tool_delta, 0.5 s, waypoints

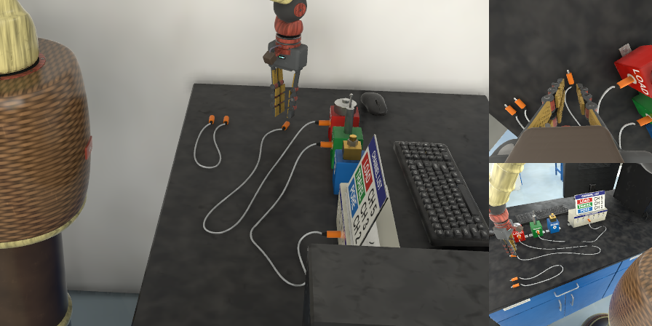R 126 902 1926, 0 100 0, 83 0 -56, 25. Base. Camera 964, 1 48 87, 100 -2 0

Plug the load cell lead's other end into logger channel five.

R500499534500500500500 B500500500
